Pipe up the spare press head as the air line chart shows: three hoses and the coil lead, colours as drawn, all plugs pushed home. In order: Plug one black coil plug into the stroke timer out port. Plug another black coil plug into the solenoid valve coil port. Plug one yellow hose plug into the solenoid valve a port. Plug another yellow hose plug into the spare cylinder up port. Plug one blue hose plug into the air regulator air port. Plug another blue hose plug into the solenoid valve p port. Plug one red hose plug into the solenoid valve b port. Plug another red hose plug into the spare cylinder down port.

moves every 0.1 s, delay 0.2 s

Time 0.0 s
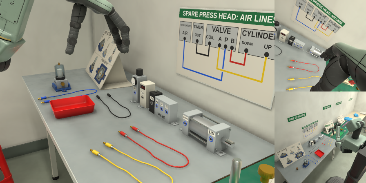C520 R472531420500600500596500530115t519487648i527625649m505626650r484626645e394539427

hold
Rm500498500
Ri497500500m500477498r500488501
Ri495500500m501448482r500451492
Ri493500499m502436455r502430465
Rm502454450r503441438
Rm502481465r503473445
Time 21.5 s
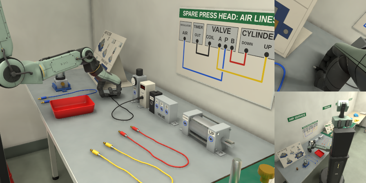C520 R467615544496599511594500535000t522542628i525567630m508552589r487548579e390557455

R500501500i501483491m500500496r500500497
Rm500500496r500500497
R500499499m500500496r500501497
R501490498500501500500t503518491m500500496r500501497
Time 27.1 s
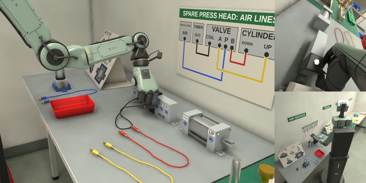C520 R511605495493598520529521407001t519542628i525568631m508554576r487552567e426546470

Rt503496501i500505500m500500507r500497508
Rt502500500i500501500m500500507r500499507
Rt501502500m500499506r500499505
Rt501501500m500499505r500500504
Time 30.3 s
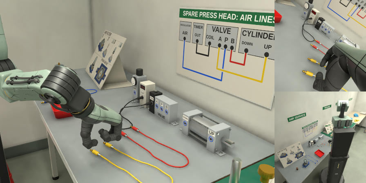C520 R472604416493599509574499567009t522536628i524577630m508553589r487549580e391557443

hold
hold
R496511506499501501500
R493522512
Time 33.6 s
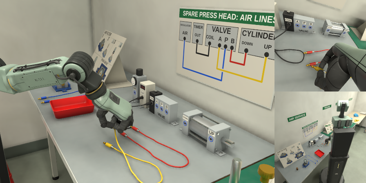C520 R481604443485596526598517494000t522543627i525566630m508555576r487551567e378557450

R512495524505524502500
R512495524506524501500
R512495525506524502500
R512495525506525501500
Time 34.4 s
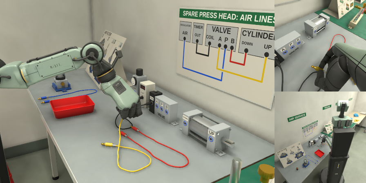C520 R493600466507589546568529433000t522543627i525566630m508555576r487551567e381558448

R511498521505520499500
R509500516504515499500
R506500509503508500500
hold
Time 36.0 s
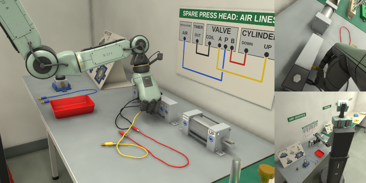C520 R512606485491593536536537414000t522543627i525566630m508555576r487551567e421550461

hold
hold
R503499503500502500500
R506499505500503501500
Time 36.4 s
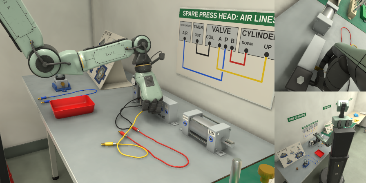C520 R513606485491593536536537414000t522543627i525566630m508555576r487551567e422550461

R508499505500503501500
R509499506499503501500
R510498507499504501500
R511498508500503501500
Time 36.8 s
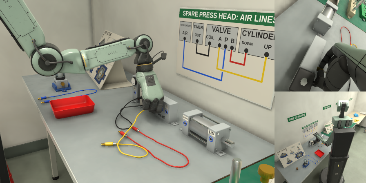C520 R514606486491593536533537413000t522543627i525566630m508555576r487551567e424548462

R513498509500503500500
R514498509499503500500
hold
R510498507
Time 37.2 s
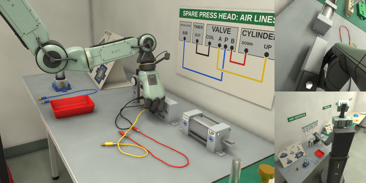C520 R516605488492593536527537411000t519544627i525567630m508555576r487551567e428546464

hold
hold
R503499502
R497500497500500500500t506512494i503487492
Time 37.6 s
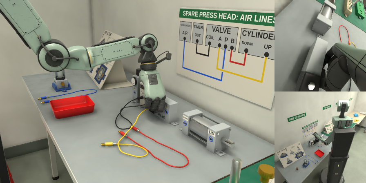C520 R517605488492593535525536410000t517545627i525567630m508555576r487551567e429546465

R497500497t501504498i501495498
Rt498500499i500501500
R498500499
Rt499500500
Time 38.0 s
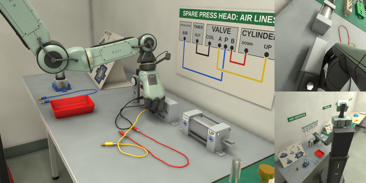C520 R516605487493593535526536410000t518543627i525567630m508555576r487551567e428547464

Rt500499500i500501500
Rt500497500i500503500
Rt501492502i498509500m500499504r500499504
Rt503491503i498509500m500498508r500499506
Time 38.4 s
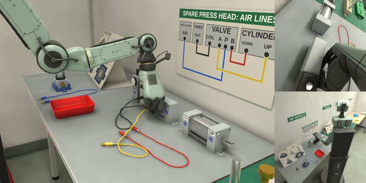C520 R516605487492593535525536410000t517542627i525569630m508555576r487551567e428547464

R500500500t504495501i499505500m500498509r500499507
Rt503500500m500499508r500499507
Rm500500505r500499506
Rt501502500m500500503r500499504
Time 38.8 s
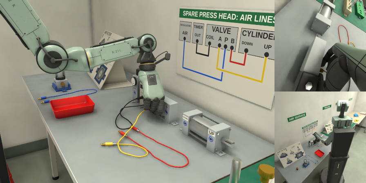C520 R516606487492593535525536410012t521534629i523577630m508552585r487550574e427547464

Rt501501500m500500502r500499502
Rr500499501
R499498498
R497491492500497500500
R493484485499493500500
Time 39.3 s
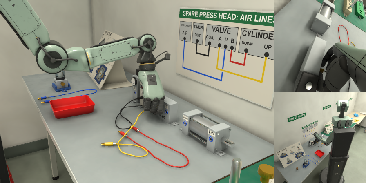C520 R516605487492593535525536410009t522536629i523577630m508552589r487548579e427547464

R489486479498482498500
R486493475497471497500
R485498473497467497500
R486501475497467496500
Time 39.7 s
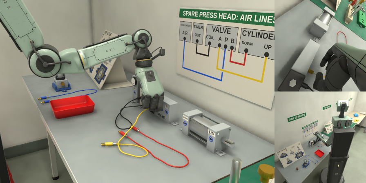C520 R512600480487594531544533416009t522536629i523577630m508552589r487548579e423549461

R487502477497467496500
R487502478498468496500
R487501478499469495500
R488501479500471495500
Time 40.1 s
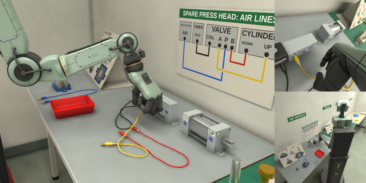C520 R505600468480596518581527448009t522536629i523577630m508552589r487548579e409554454

R488501480500472496500
R488502480500472496500
R489502481501472496500
R489501481501472496500
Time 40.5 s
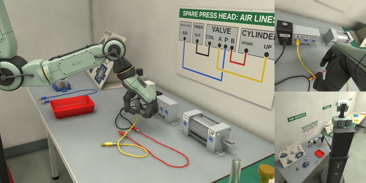C520 R500601459481598509597520489009t522536629i523577630m508552589r487548579e398557449

R489501481502472496500
R488501481502472497500
R488501480502472497500
R488502480503471497500
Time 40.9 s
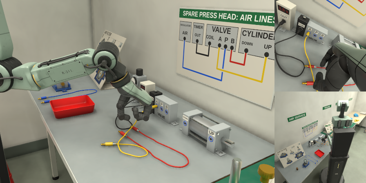C520 R495601450485599503594514531009t522536629i523577630m508552589r487548579e394557447

R488502479503470498500
R487501478504469499500
R486501478504467499500
R488502479504469499500
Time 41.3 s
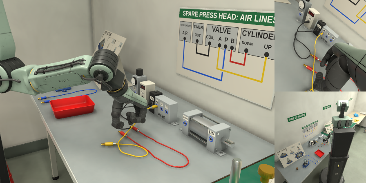C520 R490602441489599501571507570009t522536629i523577630m508552589r487548579e397557444

R489502482503473500500
R491504486502479501500
R494507490502485502500
R497505495501492502500
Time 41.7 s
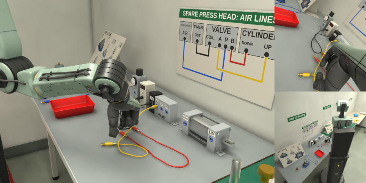C520 R484603433491600503535501594009t522536629i523577630m508552589r487548579e406555438

hold
hold
hold
R495506503
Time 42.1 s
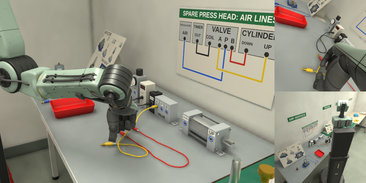C520 R483604431489599503525500597009t522536629i523577630m508552589r487548579e410554436

R490513505
R489517506499500499500
R491517505
R495515503
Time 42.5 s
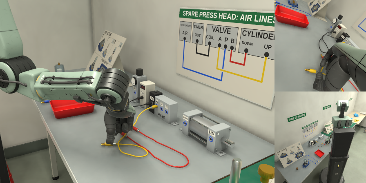C520 R480608432489599503525500597009t522536629i523577630m508552589r487548579e408554437

R498512501t500501500i500498500
R500508500t500504500i501495500
R500504500
R500502500i501495500
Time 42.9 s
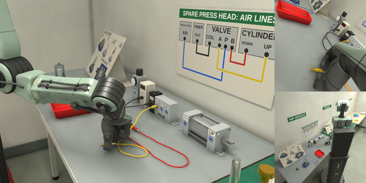C520 R478614433490599502525500597008t522537629i523576630m508552589r487548579e405555439

R500502500t500502500i500495500
R500502500i500495500
Rt500502500i500495500
R500503500t500502499i500497499
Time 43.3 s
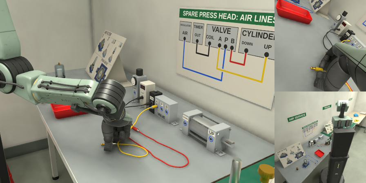C520 R478615433490599502525500597001t522540629i524570630m508552589r487548579e405555439

Rt501509495i502491495m500500497r500501497
Rt502516491i503485490m500500496r500500496
Rt502518490i503484490
Rt502519491i502483491m500500496r500500497
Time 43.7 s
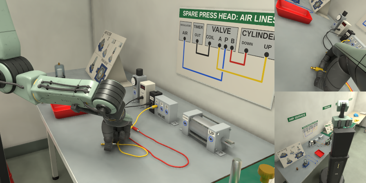C520 R479615433490599502525500597000t523542627i525567629m508552588r487549578e405555439

Rm500500496r500500497
R500500500500501500500m500500496r500500497
R502490500500503501500i502483490m500500496r500501497
R505480498500506501500m500500496r500501497
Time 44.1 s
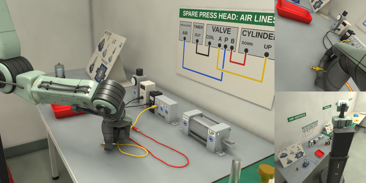C520 R478615433490599502525500597000t522543627i526566630m508552582r487549574e405555439

R514480494500516502500
R522486491500527504500m500501497r500501497
R527490489501534505500
R529493488502536505500
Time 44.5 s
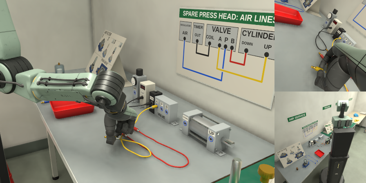C520 R483608432488599504542501591000t522543628i525567630m508552578r487550570e405555438

R530494488502536504500t503519490i504481489m500501499r500502499
R529495488502537504500
R529494488503537503500
R529494488504537502500
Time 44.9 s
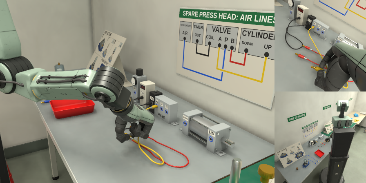C520 R495605427484598515583505556000t522543628i525566630m508554576r487551568e406555437

R528495489504536502500
R527495489503535501500
R526495490503534500500
R525495491504533500500
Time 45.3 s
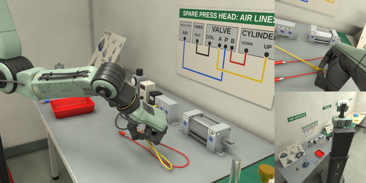C520 R508603422491595529600508504000t522543628i525566631m508554576r487552568e406555438

R524495491504532499500
R523495491503531499500
R522496492503530499500
R522496492503529498500
